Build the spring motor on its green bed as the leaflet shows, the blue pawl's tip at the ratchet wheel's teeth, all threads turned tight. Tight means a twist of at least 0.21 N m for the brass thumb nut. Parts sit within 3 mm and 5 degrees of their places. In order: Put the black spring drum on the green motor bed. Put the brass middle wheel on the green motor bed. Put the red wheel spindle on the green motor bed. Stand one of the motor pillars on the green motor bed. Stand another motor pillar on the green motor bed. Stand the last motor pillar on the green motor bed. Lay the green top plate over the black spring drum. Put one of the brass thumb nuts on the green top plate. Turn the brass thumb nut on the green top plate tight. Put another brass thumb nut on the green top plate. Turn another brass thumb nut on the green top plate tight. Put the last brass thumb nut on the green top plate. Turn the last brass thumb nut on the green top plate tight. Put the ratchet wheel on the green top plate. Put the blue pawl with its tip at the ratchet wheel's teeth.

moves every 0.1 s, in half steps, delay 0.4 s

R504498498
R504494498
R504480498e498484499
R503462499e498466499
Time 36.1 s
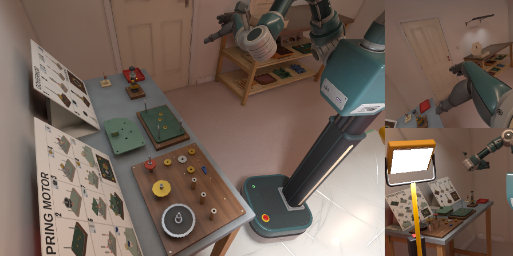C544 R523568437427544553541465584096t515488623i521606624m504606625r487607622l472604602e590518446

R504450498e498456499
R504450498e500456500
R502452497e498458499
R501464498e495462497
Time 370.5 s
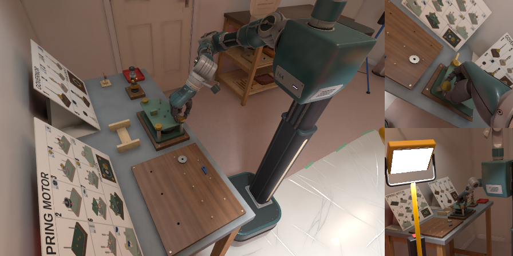C544 R498646409501600500415501448012t514527625i517564626m507545570r490543561l478541555e529608503

Rt489500499i510500499
Rt484505500i516495500
Rt484508500i515493500
Rt492509500i507492500
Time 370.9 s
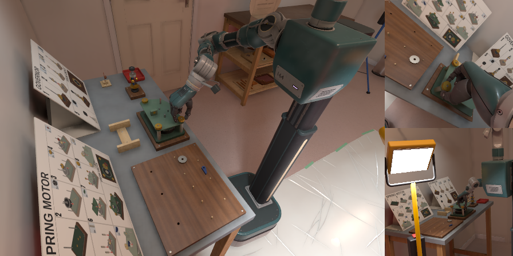C544 R498646408501600500415501448017t517524625i515567626m507545570r490543561l478541555e529608503

Rt502512499i498489498
Rt510514499i492486497
Rt513509499
Ri494490497
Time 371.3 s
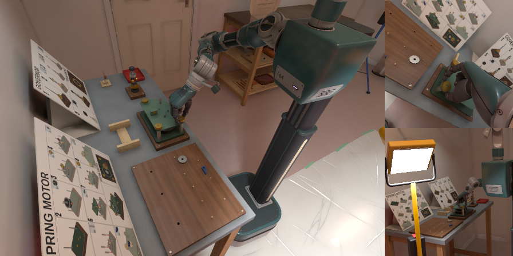C544 R498646408501600500414501448011t500528625i532563626m507545570r490543561l478541555e529608503

Rt512508498i494490496
Rt512509498i493490496
Rt512510497i492490495
Rt513511496
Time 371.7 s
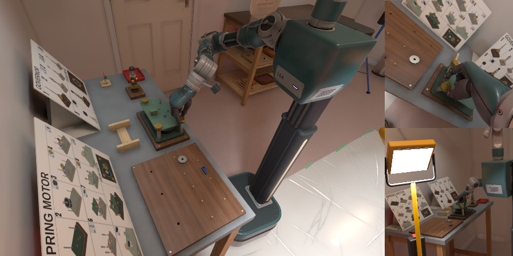C544 R498646409501600500414501448004t502533625i529558626m507545570r490543561l478541555e529608503

Rt513513496i494489495
Rt512514496i495488496
Ri495487496
Rt505500500i495501500
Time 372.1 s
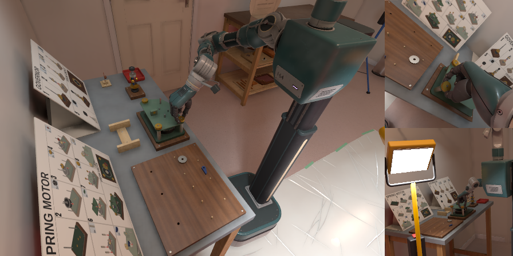C544 R498646408501600500414501448009t507529625i524561626m507545570r490543561l478541555e529608503

Rt503498500i497503500
Rt502496499i499505500
Rt499497499i501504499
Rt492499500i507502500
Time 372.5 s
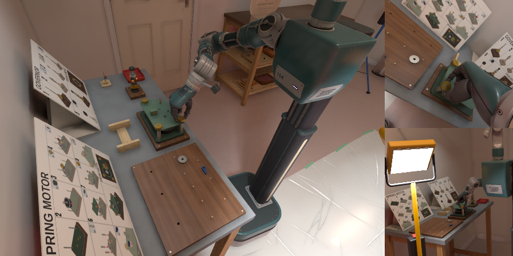C544 R498646409501600500415501448012t515527625i516564626m507545570r490543561l478541555e529608503

Rt485503500i514497500
Rt483507500i516493500
Rt489509500i511491500
Rt499510500i502490499
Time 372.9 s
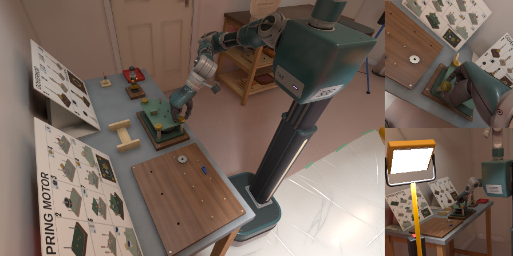C544 R498646408501600500415501448018t517524624i515568626m507545570r490543561l478541555e529608503

Rt508513499i494487497
Rt512514498i492486496
Rt512508499i493490497
Rt512508499
